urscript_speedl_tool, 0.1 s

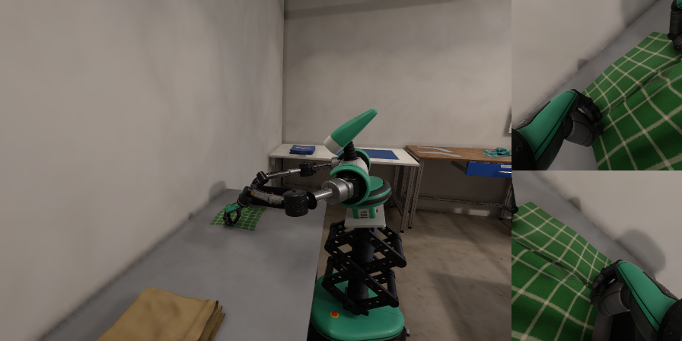R -73 668 1456, -2 100 0, -95 -2 30, 5, tips 16 42 121, 21 61 123, 4 62 123, -13 62 121, -28 64 109. L -132 667 1250, -2 100 0, 95 2 -31, 7, tips 16 -40 121, 21 -60 124, 4 -63 124, -13 -61 122, -28 -64 110. Base. Camera 681, 0 29 96, 100 1 0

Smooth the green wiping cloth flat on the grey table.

speedl(in_tool([0.001, -0.008, 0.005, 0.00, 0.00, 0.00]), a=5) # right
rq_move(238) # right
set_thumb([-0.005, 0.013, 0.003]) # right
set_index([0.000, 0.000, 0.000]) # right
set_middle([0.000, 0.000, 0.000]) # right
set_ring([0.000, 0.000, 0.000]) # right
set_little([0.000, 0.000, 0.000]) # right
speedl(in_tool([0.001, 0.011, 0.004, 0.00, 0.00, 0.00]), a=5) # left
rq_move(255) # left
set_thumb([0.000, 0.000, 0.000]) # left
set_index([0.000, 0.000, 0.000]) # left
set_middle([0.000, 0.016, -0.003]) # left
set_ring([0.000, 0.000, 0.000]) # left
set_little([0.000, 0.016, 0.000]) # left
set_base([0.000, 0.000, 0.00])
